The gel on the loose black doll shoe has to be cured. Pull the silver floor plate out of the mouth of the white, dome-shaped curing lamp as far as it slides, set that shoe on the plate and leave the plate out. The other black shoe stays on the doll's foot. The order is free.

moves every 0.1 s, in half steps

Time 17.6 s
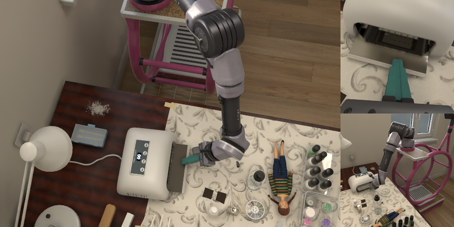C569 R492835328434575497495500600000e518708385

R542500496
R532500497
R520500498
hold
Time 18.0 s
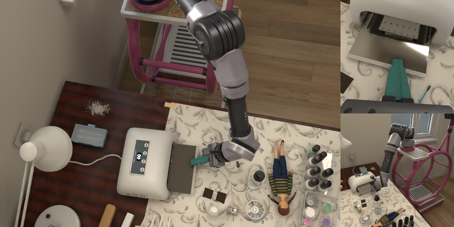C569 R499835327434575497495500600000e519710385

R504500502
R504500502
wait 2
R504494502500496498500
R504486502500490498527
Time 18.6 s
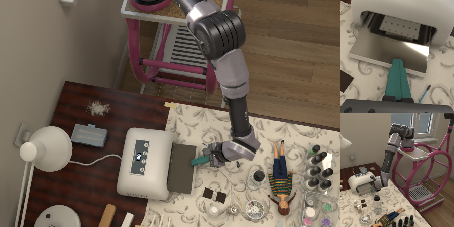C569 R499835327434575496494500600000e519710385

R506474499500480498500
R504464500500470500500
R510456499500464500500
R518458500500462498500
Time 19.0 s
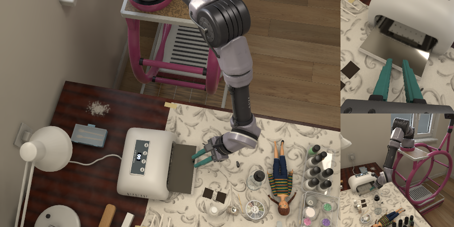C569 R501828326437576482472500596027e521701389

R530468501500462498500
R540480503500462500500
R545488504500464500500
R546492502500464500500
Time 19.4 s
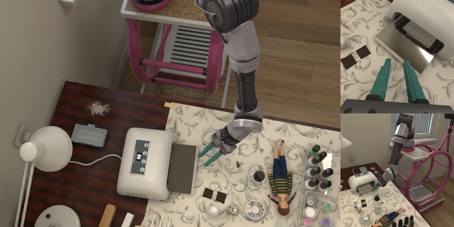C569 R508824327444576468450500587027e526693395

R548496502500462500500
R548498502500462500500
R549498504500462498500
R549500504500462498500
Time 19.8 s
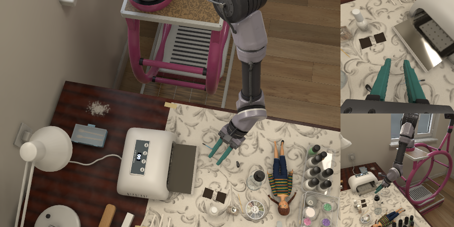C569 R519824327456577453427500568027e531691401

R549500504500462500500
R549502504502462500500
R546504502500464498500
R547506504500464498500e528506528
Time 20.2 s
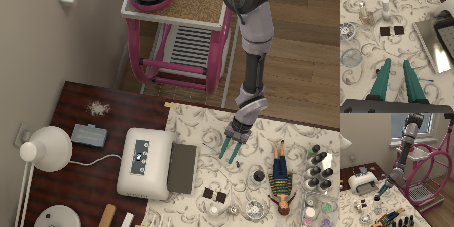C569 R528825327469577444413500549027e537690407

R549508504500462500500
R544510502500462500500
R539512505502462500500e472494472
R533510505502464500500e424482432
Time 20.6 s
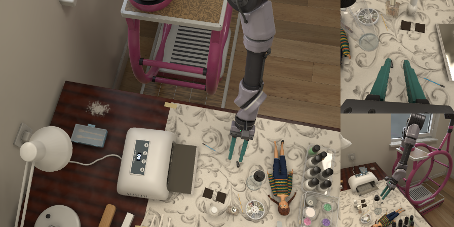C569 R538828328486578439402499521027e539691408

R524504500500470498500e418482429
R520500500500478498500e442492451
R510498499500488498500e468496475
Re487498489
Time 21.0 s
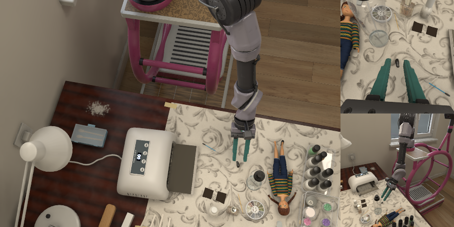C569 R541829328495578437400500508027e527689398

R500498502
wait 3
R498496502
hold
R498498500
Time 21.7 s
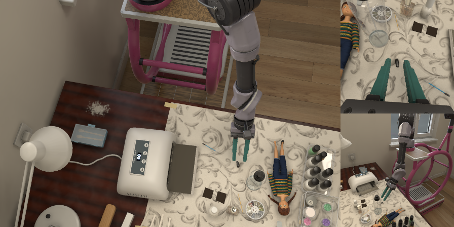C569 R541829328495578437400500508027e526689398

hold
hold
hold
R499510492e487514483
R498524482e475528468
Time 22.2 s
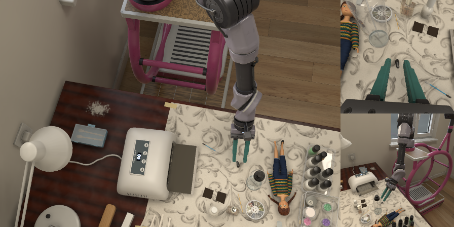C569 R541831326495578437400500508027e526690396

R496532480498500500500e469534460
R499528488e469532464
R498520496e474524472
R500510500e480514482
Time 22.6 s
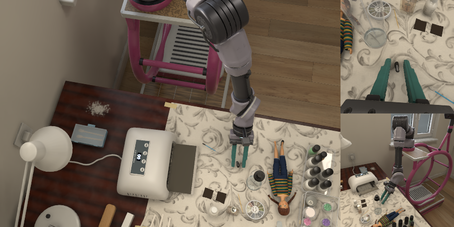C569 R541836324495577437400500508027e520696389

hold
hold
hold
R500498500500500500482
hold
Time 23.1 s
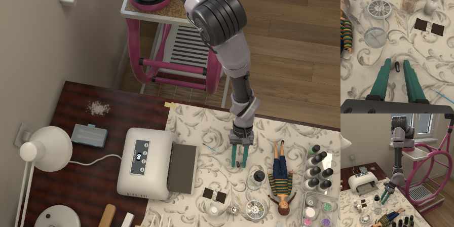C569 R541837324495577437400500508027e518697388

hold
hold
R498498502500500500497
hold
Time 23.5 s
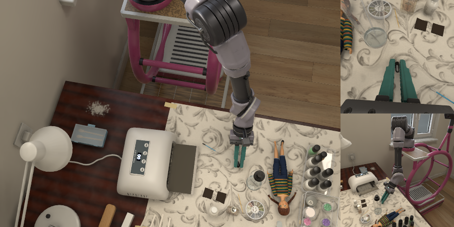C569 R541837324495577437400500508010e519697388

R498494502
R500486502
R500474502
R500462502
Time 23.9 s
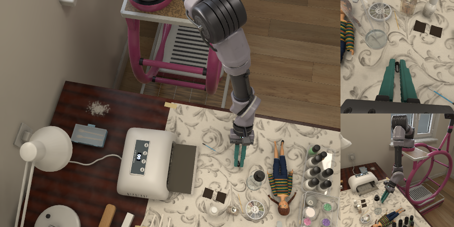C569 R541834324495577437400500508010e518695389

R498464502
hold
hold
R500496500
hold
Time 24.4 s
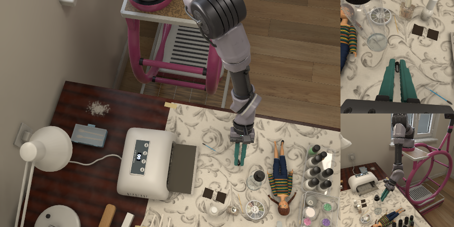C569 R541831324495577437400500508010e518691390

R490494501500504500500
R472492500500510500500
R450486500500516500500
R434484500500520500500
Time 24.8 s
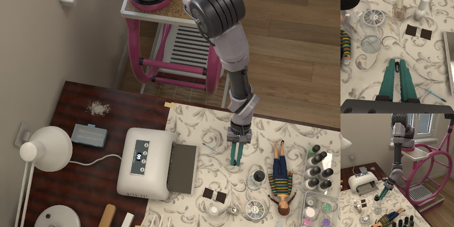C569 R535829324491577437401500514010e516689390

R420486501500522500500
R408488500500524500500
R398490499500524500500
R398494499500524500500
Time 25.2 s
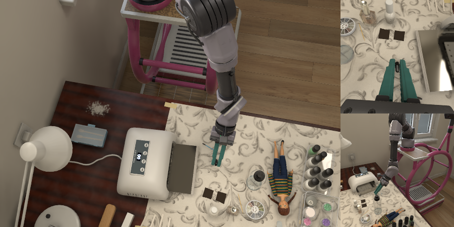C569 R517827323481577440405500530010e510686388

R398496501500524500500e452494480
R402498500500522500500e433496471
R412506499500522500500e427506466
R428518498500524502500e433520465
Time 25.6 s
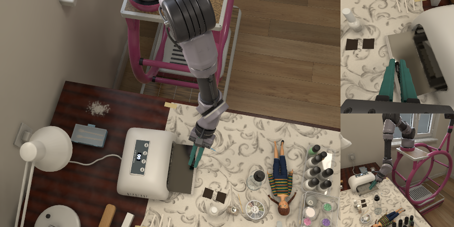C569 R499827323473578443410501543010e497685383

R452526502500522502500e451532470
R472532502500518500500e468538475
R488528503500512500500e480532482
R496518500500508500500e485524487
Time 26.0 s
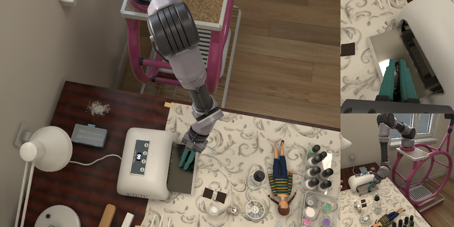C569 R489834323464578448417500556010e490692377

R500506500e489512493
hold
hold
hold
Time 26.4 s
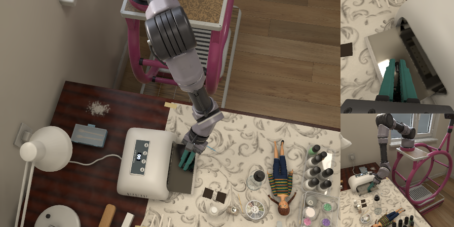C569 R489835323463578448418500558010e488694376

hold
hold
R502498502
hold
R502498502
hold
hold
R500498502500500500516
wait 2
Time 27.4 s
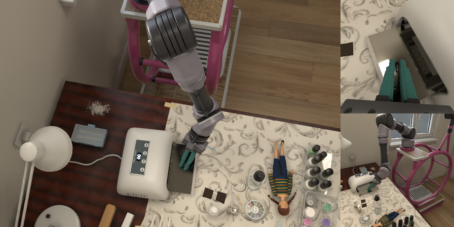C569 R490835323463578448418500558010e489694377

hold
hold
hold
R500492502
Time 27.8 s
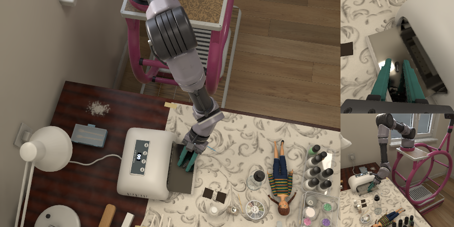C569 R490835323464578449418500558026e489694377

R500484502
R502470502498500500534
R502456504
R509442507500500500500
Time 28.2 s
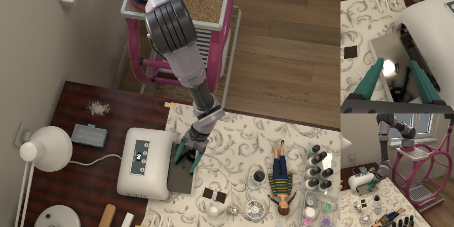C569 R490830323464577448418500558060e488689378

R519432512
R527430516
R532436517
R528448518
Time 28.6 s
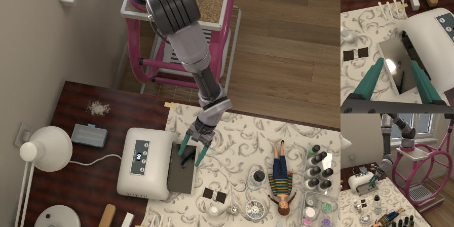C569 R496815326464577448418500558060e490678384

R523460514e503470518
R513474509
hold
hold
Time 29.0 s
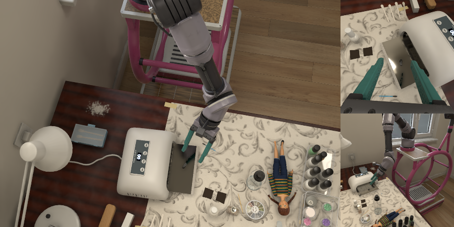C569 R498811327464577448418500558060e491673387

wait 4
R498498502
hold
hold
hold
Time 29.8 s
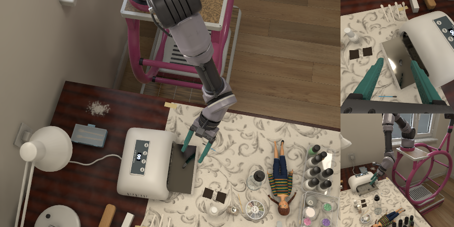C569 R498811327464577448418500558060e491673387

hold
hold
hold
hold
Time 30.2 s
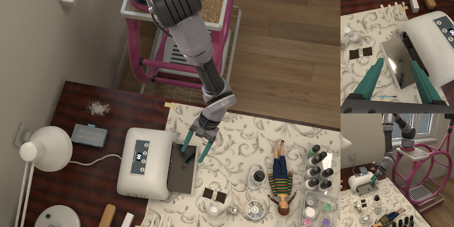C569 R498811327464577448418500558060e491673387

hold
hold
hold
hold
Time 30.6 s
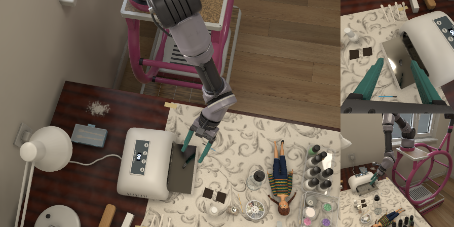C569 R498811327464577448418500558060e491673387

done
